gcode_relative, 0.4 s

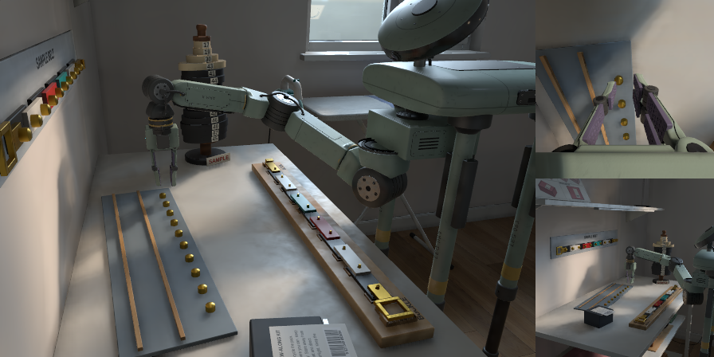R 766 -218 65, -1 0 -100, -100 -1 1, 27. Base. Camera 809 946 514, -26 -89 -37, -96 27 2

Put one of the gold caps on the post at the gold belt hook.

G91 G1 X6.7 Y2.5 Z-7.7
